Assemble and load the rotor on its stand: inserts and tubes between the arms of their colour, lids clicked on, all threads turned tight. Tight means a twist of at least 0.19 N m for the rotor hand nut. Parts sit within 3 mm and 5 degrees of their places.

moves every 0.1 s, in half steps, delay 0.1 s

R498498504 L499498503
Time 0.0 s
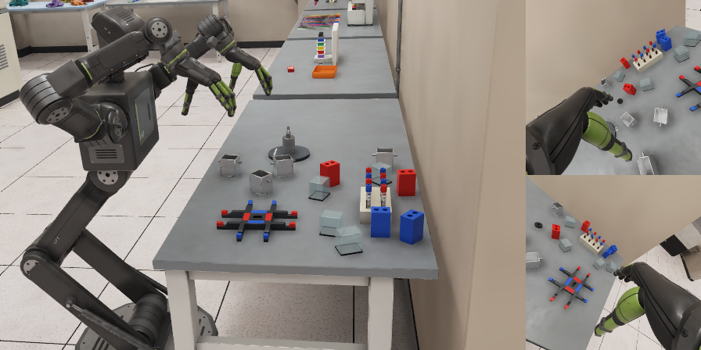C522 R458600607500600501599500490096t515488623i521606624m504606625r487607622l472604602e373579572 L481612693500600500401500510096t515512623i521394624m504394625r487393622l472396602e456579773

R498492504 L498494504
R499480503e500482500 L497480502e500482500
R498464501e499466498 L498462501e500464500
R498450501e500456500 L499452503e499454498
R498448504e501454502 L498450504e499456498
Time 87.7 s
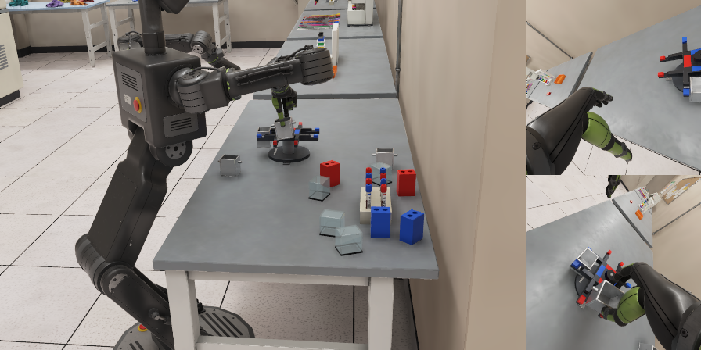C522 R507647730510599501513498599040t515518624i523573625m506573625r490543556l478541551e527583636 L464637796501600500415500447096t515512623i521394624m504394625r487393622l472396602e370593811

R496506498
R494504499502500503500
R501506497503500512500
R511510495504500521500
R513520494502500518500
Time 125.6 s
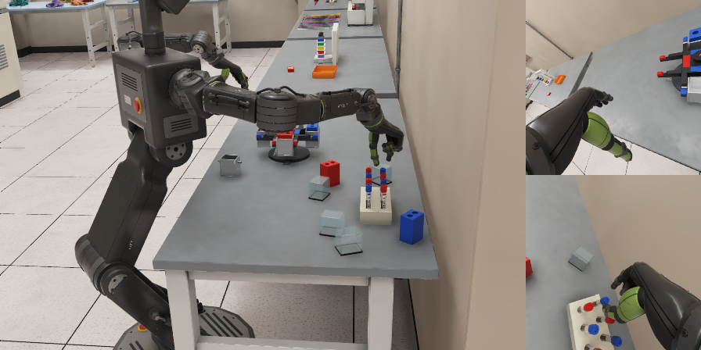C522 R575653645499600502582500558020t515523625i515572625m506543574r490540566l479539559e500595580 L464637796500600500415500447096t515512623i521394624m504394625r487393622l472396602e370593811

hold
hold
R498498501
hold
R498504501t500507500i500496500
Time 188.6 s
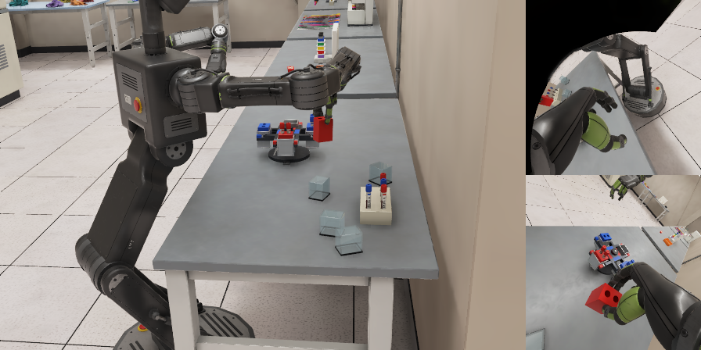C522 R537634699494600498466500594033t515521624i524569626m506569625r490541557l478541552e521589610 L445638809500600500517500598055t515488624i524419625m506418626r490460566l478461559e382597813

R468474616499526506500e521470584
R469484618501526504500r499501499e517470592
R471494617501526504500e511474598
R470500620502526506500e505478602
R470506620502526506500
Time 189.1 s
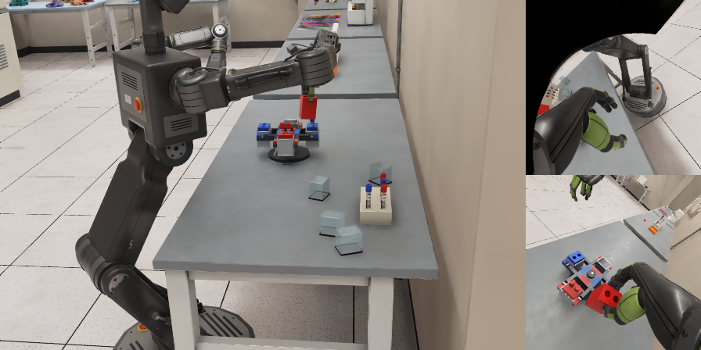C522 R528627732488599498490500599033t515521624i524569626m506569625r490543556l478542551e526581634 L445638809500600500517500598055t515488624i524419625m506418626r490460566l478461559e382597813

R471510617501524504500
R472516607502522503500
R476524595502518503500e481500591
R483532576501514502500
R487536556503510501500
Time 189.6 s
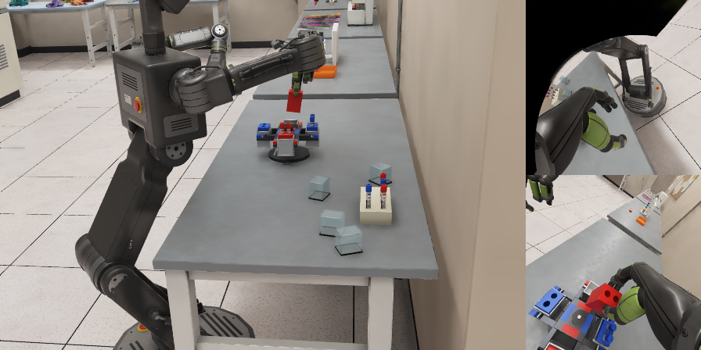C522 R519631763482598501510501599033t515521624i524569626m506569625r490543556l478542551e523578662 L445638810500600500517500598055t515488624i524419625m506418626r490460566l478461559e382597813

R492538532503508501500
R498534511
R500520500
hold
hold
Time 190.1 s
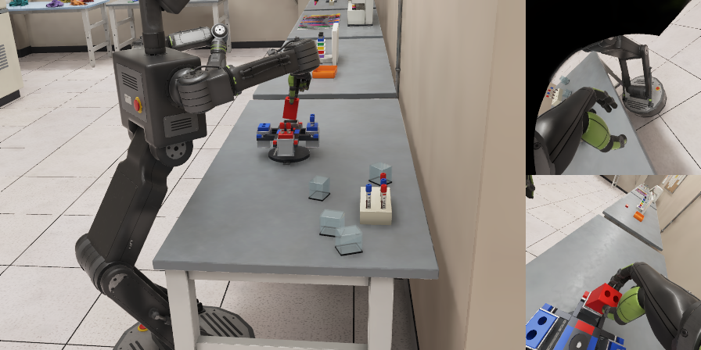C522 R517640772482598503516500599033t515521624i524569626m506569625r490543556l478542551e521583671 L445638809500600500517500598055t515488624i524419625m506418626r490460566l478461559e382597813

hold
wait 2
R498498494
hold
hold
R499496496
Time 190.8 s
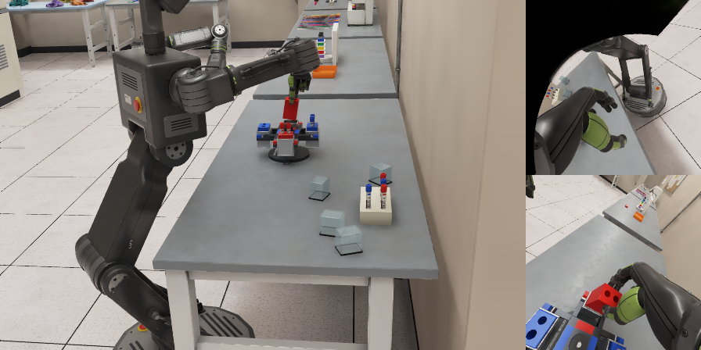C522 R517640772482598503516500599033t515521624i524569626m506569625r490543556l478542551e521583671 L445638810500600500517500598055t515488624i524419625m506418626r490460566l478461559e382597813

hold
R501498497
R499504498502500499500
R498510497503500498500
R499512496
R501508497
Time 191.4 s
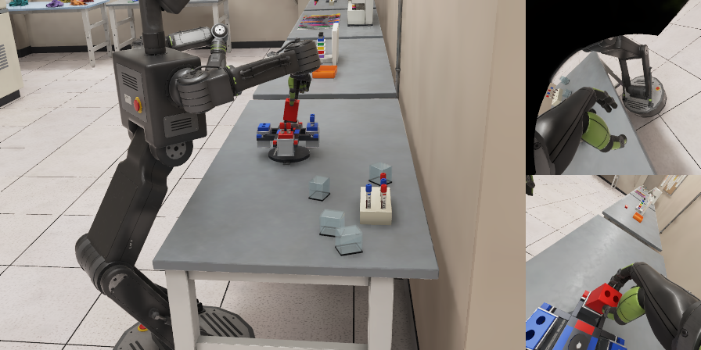C522 R517642772483598504516498599033t515521624i524569626m506569625r490543556l478542551e521583671 L445638810500600500517500598055t515488624i524419625m506418626r490460566l478461559e382597813

R502506496
R502504496499500496500
R493504497497500485500
R481506500496500476500e483458521
R478518500497500478500
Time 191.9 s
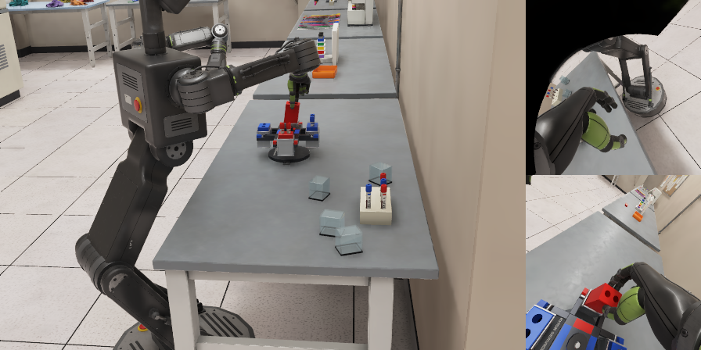C522 R517644772490599503516498599033t515521624i524569626m506569625r490543556l478542551e521582671 L445638809500600500517500598055t515488624i524419625m506418626r490460566l478461559e382597813

R486528500498500487500
R492542498
R498546497
R499542496
R498528497
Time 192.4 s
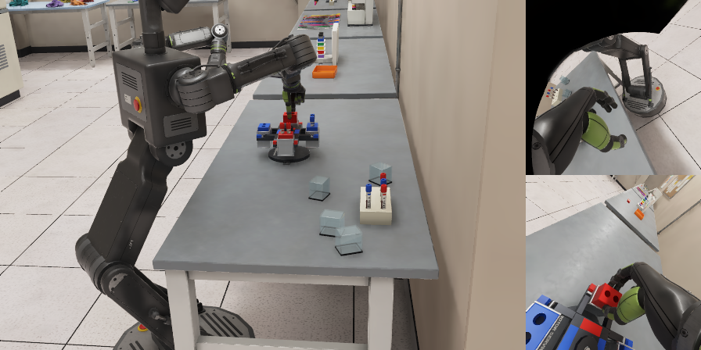C522 R515655773499600502516498599033t515521624i524569626m506569625r490543556l478542551e519581675 L445638810500600500517500598055t515488624i524419625m506418626r490460566l478461559e382597813

R496512498
hold
hold
R499498496
hold
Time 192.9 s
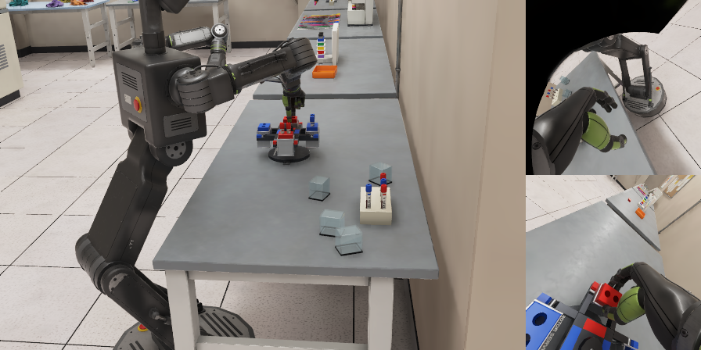C522 R515658773499600502516498599033t515521624i524569626m506569625r490543556l478542551e519583676 L445638810501600500517500598055t515488624i524419625m506418626r490460566l478461559e382597813

hold
Rt501509499i500495499m500496499
R498496497t500499500i500499500m500499500
Rt500498500i500502500m500502500
R501494497t500497500i500505500m500504500
R501486497t500494500i500510500m500509500r500499502l500499501
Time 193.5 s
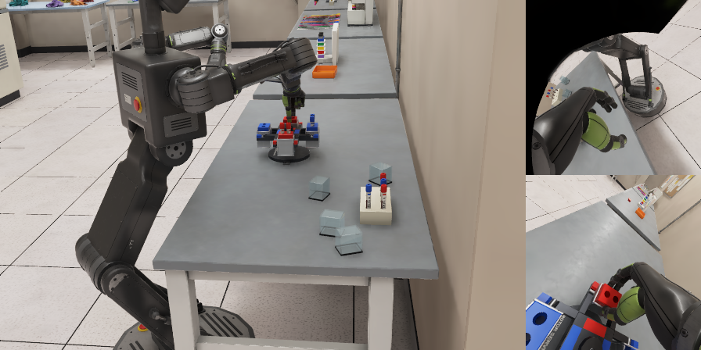C522 R515658773499600502516498599036t515519624i524570626m506570625r490543556l478542551e519583676 L445638810500600500517500598055t515488624i524419625m506418626r490460566l478461559e382597813

R498476497i500508500r501497503l501498505e497486502
R498470497t500498500i500504500r500498506l500499504
R499468498t500501500r500499504l501498504
R498478497l501499504
Rr500500502l501499504
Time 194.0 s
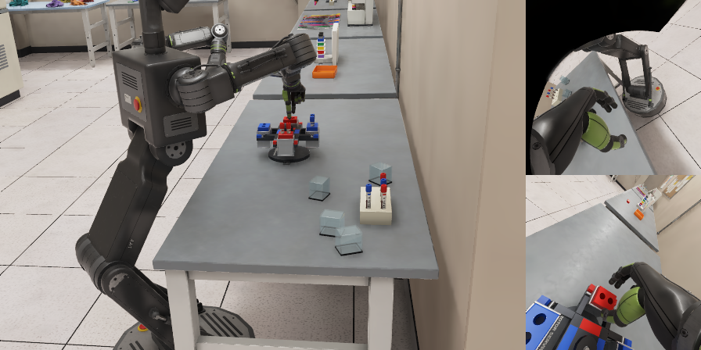C522 R515652773499600502516498599049t515514624i524579626m506579625r490540561l478540555e518580675 L445638810501600500517500598055t515488624i524419625m506418626r490460566l478461559e382597813

R501498497r500500502
Rr500500502
Rr500500502l500500501
Rt500497501i499504501m500495498r500500501
Rt500489501i497513501m499479487
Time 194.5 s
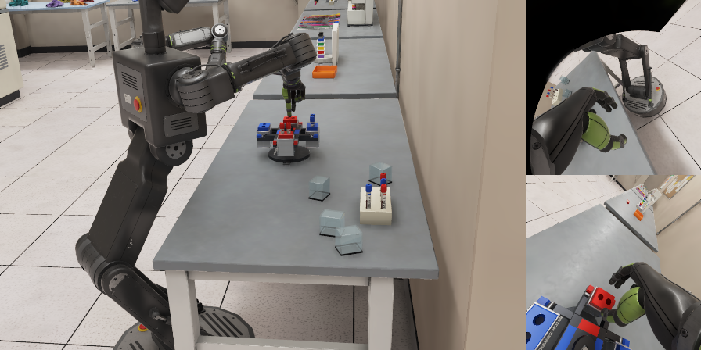C522 R515651773499600502516498599049t515515624i524579626m506578625r490540565l479539559e518579675 L445638810500600500517500598055t515488624i524419625m506418626r490460566l478461559e382597813

Rt500480500i494521499m499468468r500500501
Rt501478498i494521497m500474459
Rt500484497i494514497m501487469r500500501
Rt500492498i497506498m501497482
Rm500499492
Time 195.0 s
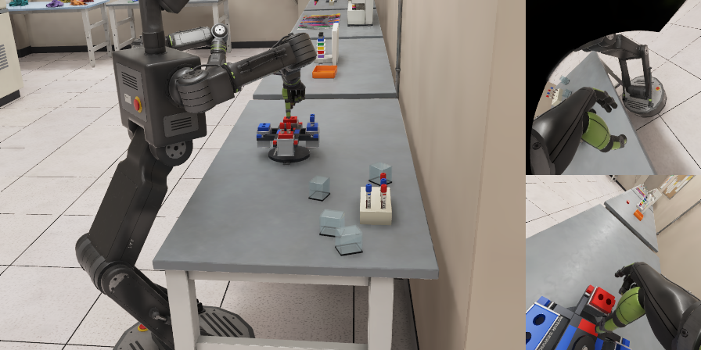C522 R515651773499600502516498599070t515490623i516606624m506544581r490540566l478539560e518579675 L445638810500600500517500598055t515488624i524419625m506418626r490460566l478461559e382597813

hold
Rm500500498
hold
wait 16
R502482482500502500500t500504501i500496501
R506468465500504500500t500517502i500481502
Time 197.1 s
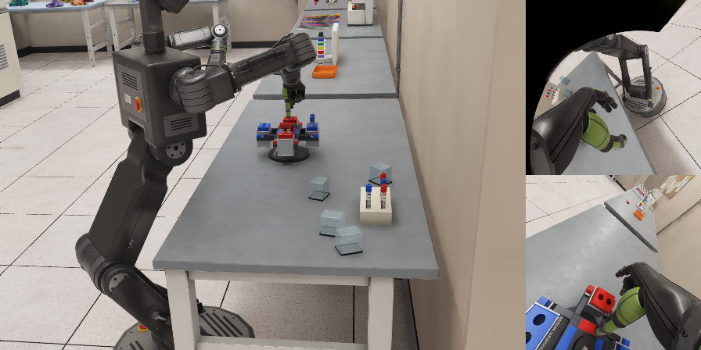C522 R515651772498600502516498599071t515488623i515606623m506543574r490540566l478539560e518579675 L445638810500600500517500598055t515488624i524419625m506418626r490460566l478461559e382597813

R516466440500504500500
R521472415500506500500t500513500i500486500e516470425
R527476394500508500500t500510500i500488500e514468407
R531480382500510500500t500512500i500488500e512476394
R532486377499510503500t500512500i500488500e508488387
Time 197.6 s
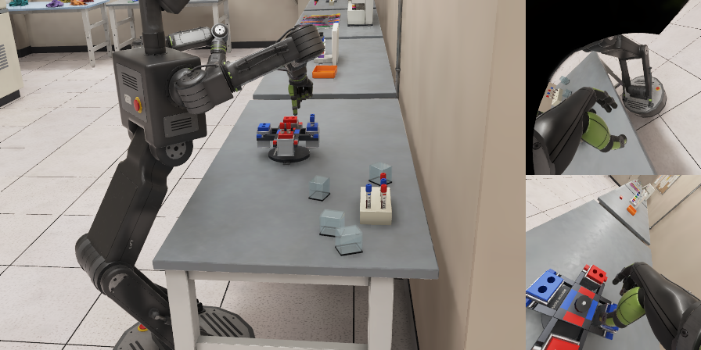C522 R521643751499600503522498597038t515509625i515581625m506543574r490540566l478539560e522571657 L445638809501600500517500598055t515488624i524419625m506418626r490460566l478461559e382597813

R532490377498512501500t500510500i500495500e501496385
R532492377498512501500t500499500i500499500e492504386
R532492377498512501500t500502499i500494499m500500499l500500499e485514381
R531496375498512501500t500503500i500498500m500500501l501500500e480538377
R532498377498512501500t500505499i500496499m500501500
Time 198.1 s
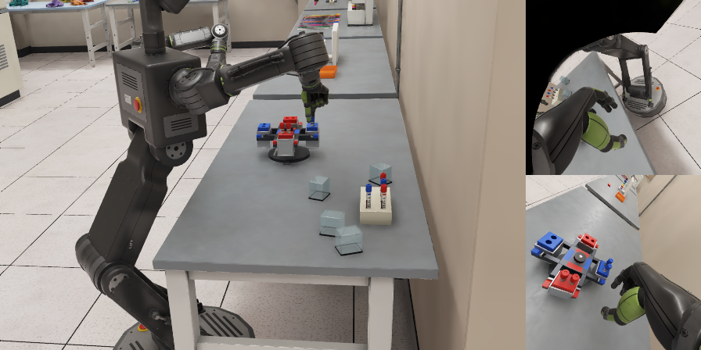C522 R531641718499600503533498594024t515518624i515571625m506543574r490540566l478539559e522571623 L445638809500600500517500598055t515488624i524419625m506418626r490460566l478461559e382597813

R533500376498514501500t501511498i501491498m500500498r500501498l500501498
R532498377498514501500t500502500i500498500m500501500r500501500l500501500e450552394
R532498377498514501500t500507499i500495499m500500499r500500499l500500499e442560400
R532500377498514501500t499496501i499506501m500500502r500499501l500500501e436556413
R532502377500514500500i499505501l500499501e431554423
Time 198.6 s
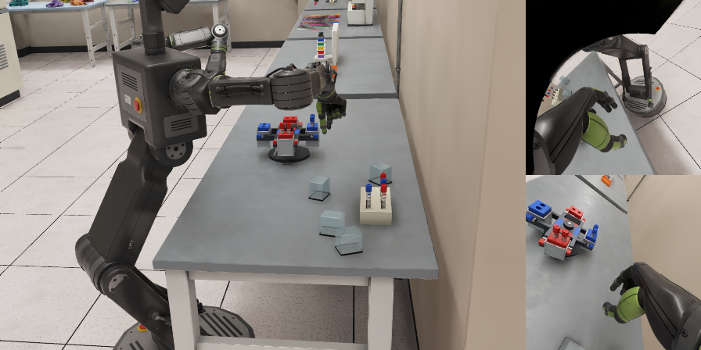C522 R540641684499600503546498589012t515527623i516565624m506544573r490541565l479540558e510585591 L445638809500600500517500598055t515488624i524419625m506418626r490460566l478461559e382597813

R533502376499512498500r500500501
R533502378497512499500
R531506379498512501500
R531508379498512501500
R533510378498512501500e448538475
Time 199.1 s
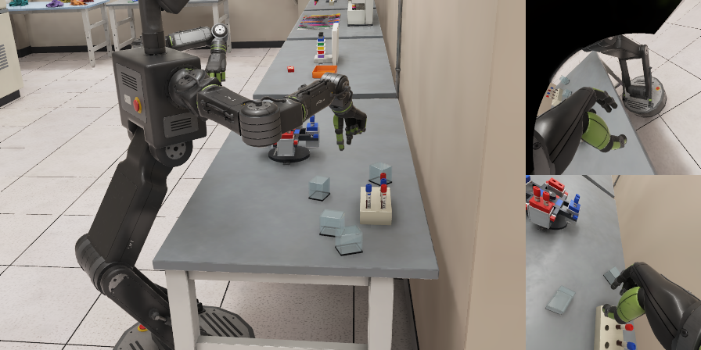C522 R550642651499600503556498583020t515522624i515571625m506544575r490540566l478539560e491600574 L445638809500600500517500598055t515488624i524419625m506418626r490460566l478461559e383597813

R530514385500510500500e459538484
R527516394500508500500
R522522409497508499500
R518524429497506499500
R512528449
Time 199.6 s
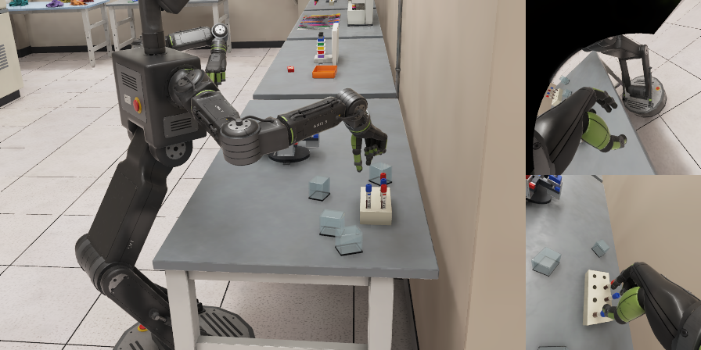C522 R559648622499600503563499578020t515522624i515571625m506544575r490540566l478539560e479608569 L445638809500600500517500598055t515488624i524419625m506418626r490460566l478461559e383597813

R506528470500502500500
R502518484
hold
hold
hold
hold
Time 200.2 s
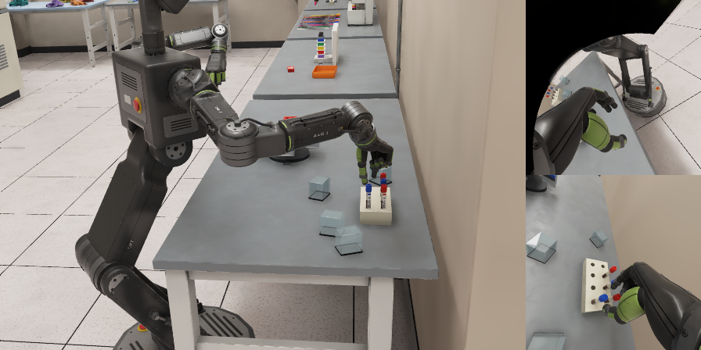C522 R561653616499600502564499577020t515522624i515571625m506544575r490540566l478539560e478609568 L445638809500600500517500598055t515488624i524419625m506418626r490460566l478461559e383597813

R497496502
R498496504
R498498504
hold
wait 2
R498508501t501505500i500496500
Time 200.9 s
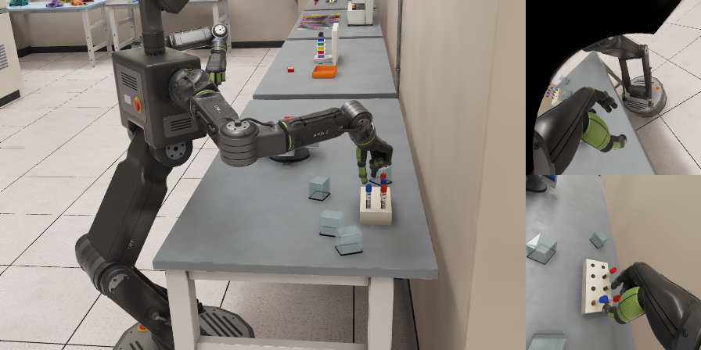C522 R561653617499600502564499577020t515522624i515571625m506544575r490540566l478539560e478609568 L445638809500600500517500598055t515488624i524419625m506418626r490460566l478461559e383597813

R498520501500502500500
R498530501t500505500i500495500e498510501
R497534499t500504500i500495500e498510501
R497522499499500498500t500504500i500495500
R497508499t500504500i500495500
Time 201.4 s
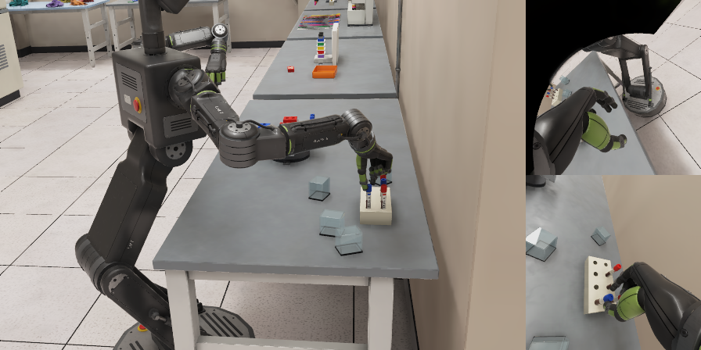C522 R561659617499600503565499576011t515528624i515566625m506544575r490540566l478539560e478610568 L445638809500600500517500598055t515488624i524419625m506418626r490460566l478461559e383597813

Rt500504500i501495500
Rt500504500i501495500
Rt500504500i501495500
Rt500503499i500496499m500500499
Rt501508497i501491497m500500497r500500498l501501498
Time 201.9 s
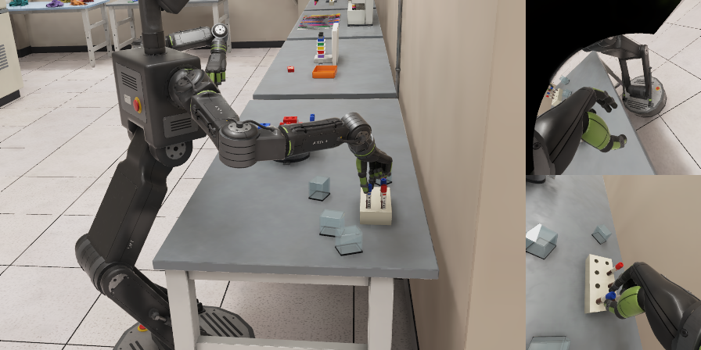C522 R561660617499600502565499576005t515532625i516560626m506544575r490540566l478539560e478610568 L445638809500600500517500598055t515488624i524419625m506418626r490460566l478461559e383597813

Rt501513496i502488495r500500497
Rm500500497r500500497l501500497
R497494499t501514496i502488496m500500497r500500497l501500497
R497478499t501513496m500500497r500500497
R498456501m500500497r500500497l500500498
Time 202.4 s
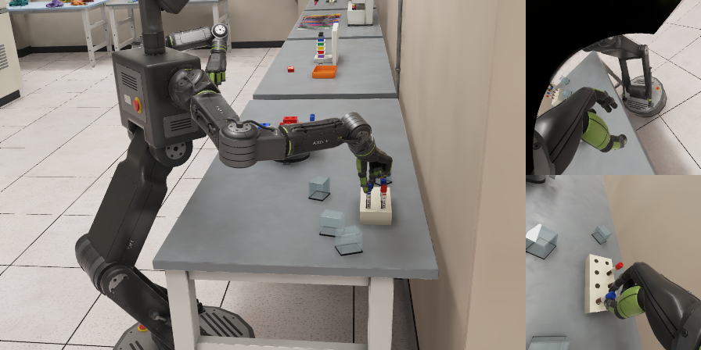C522 R561660617499600502565499576003t516533624i516559625m506544570r490540562l479539556e478610568 L445638809500600500517500598055t515488624i524419625m506418626r490460566l478461559e383597813

R496432505m500500497r500500497l500500498
R492412513500504500500
R483402533500508500500m500500497r500501497l500501498
R471400555500510500500e515492505
R461412576500514500500m500500497l500501498e519494507
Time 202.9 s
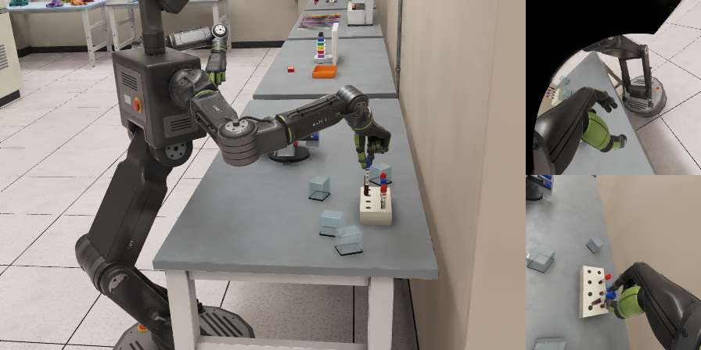C522 R559641620500600502567499574003t516534624i516559626m506544566r490540558l479540553e479608568 L445638809500600500517500598055t515488624i524419625m506418626r490460566l478461559e383597813

R453428593500516500500
R450446602499516503500m500501498r499501499l500501499
R446460607499516503500
R442470609500518500500
R442476609500520500500r500502499
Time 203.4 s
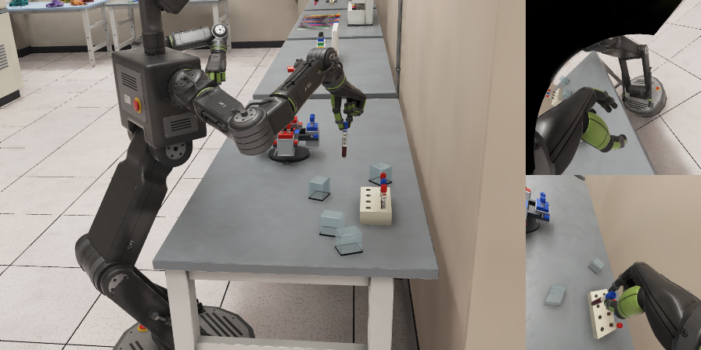C522 R546623645499600501577500564003t516534624i516559626m506545563r490541556l478541551e487602571 L445638809500600500517500598055t515488624i524419625m506418626r490460566l478461559e383597813

R443482611501520502500
R443486611503520501500e575430563
R442490612503520501500e576416584
R442492612501522502500
R443496611501522502500
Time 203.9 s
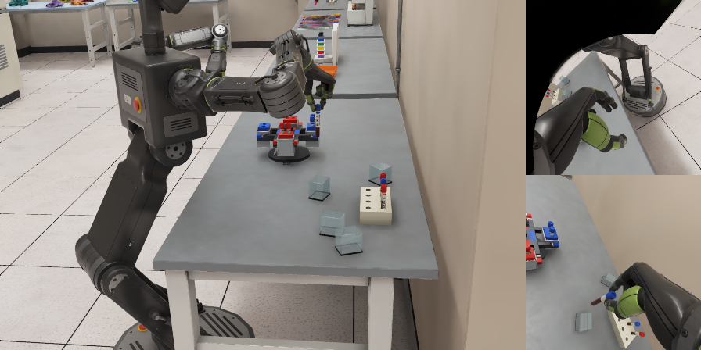C522 R530619676500600501587500549003t516534624i516559626m506545563r490543556l478542551e506584587 L445638809500600500517500598055t515488624i524419625m506418626r490460566l478461559e383597813

R442498612501520502500
R442500612501520502500e542426656
R442502612502520499500e525434663
R442502612502518499500e508450667
R441504610501518502500e492466660
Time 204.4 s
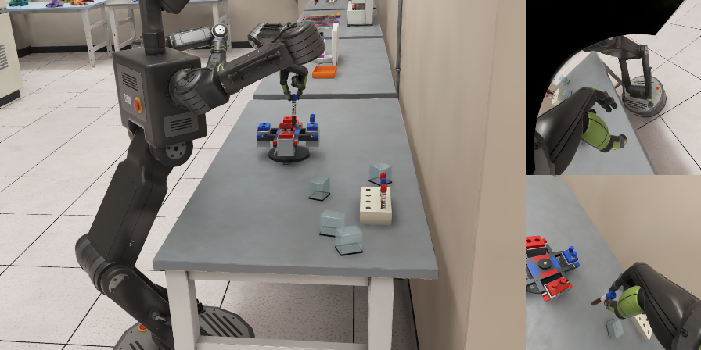C522 R514619707499600501595500531003t516534624i516559626m506545563r490543556l478542551e519562628 L445638809500600500517500598055t515488624i524419625m506418626r490460566l478461559e383597813

R444508608500516500500e480480652
R445510605502514499500e468492645
R447512599503514501500e463502627
R453516588503512501500e461510612
R460522574500508500500e462516592
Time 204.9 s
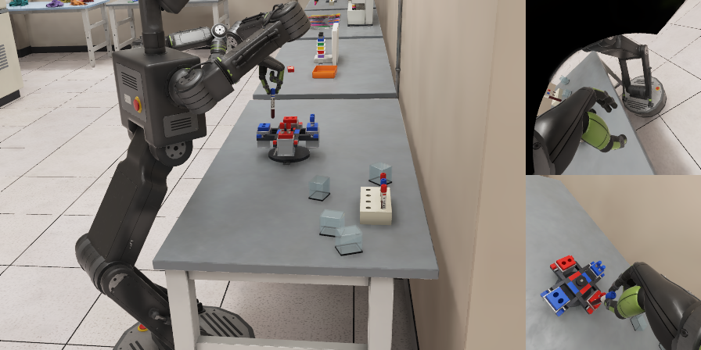C522 R498622737499600501599501516003t516534624i516559626m506545563r490543556l478542551e512557668 L445638810500600500517500598055t515488624i524419625m506418626r490460566l478461559e382597813

R469524558500506500500
R480528535
R489526517503502501500e496528531
R496516505e502524518
hold
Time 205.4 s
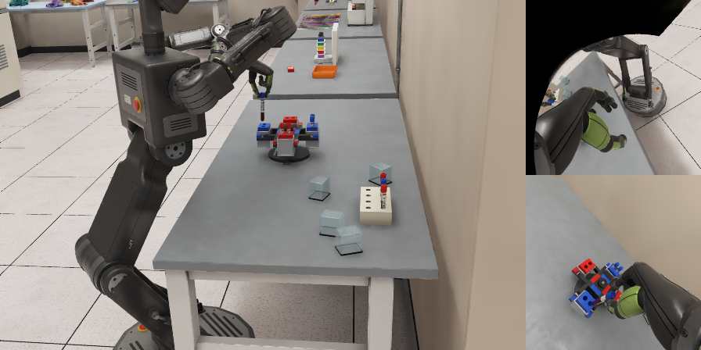C522 R491630752499600500599501510003t516534624i516559626m506545563r490543556l478542551e506563685 L445638810501600500517500598055t515488624i524419625m506418626r490460566l478461559e383597813

hold
hold
hold
hold
R501498494
